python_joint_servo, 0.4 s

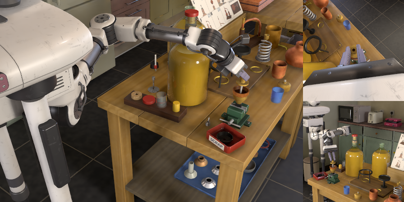R joints -35 102 85 107 -65 -67 119, 832 -216 197, 66 -23 -72, -34 -94 0, 19. Torso joints 483. Base. Camera -134 -722 802, 59 58 -56, 70 -72 -1
arm.servo_j([-0.603, 1.783, 1.483, 1.872, -1.139, -1.162, 2.072])
arm.gripper.move(0.019)
torso.move(0.483)
base.move(0.000, 0.000, 0.000)

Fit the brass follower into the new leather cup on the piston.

arm.servo_j([-0.607, 1.778, 1.487, 1.879, -1.130, -1.160, 2.066])
arm.gripper.move(0.017)
